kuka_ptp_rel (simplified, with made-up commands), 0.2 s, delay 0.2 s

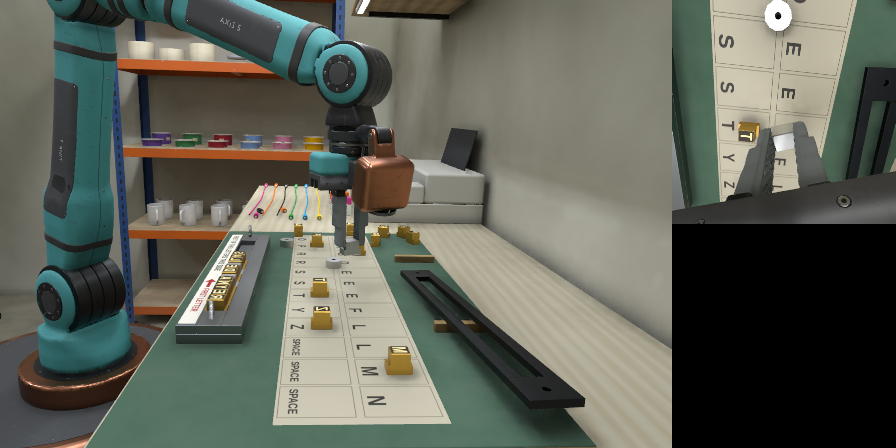R joints 16 5 106 0 68 40, 662 -177 88, 1 0 -100, 83 56 1, 19. Camera 777 -855 263, -19 96 -22, 98 20 3

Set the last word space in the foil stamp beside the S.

PTP_REL {A1 0.55, A2 -4.98, A3 5.05, A4 0.24, A5 0.27, A6 4.89}
GRIP(0.0)
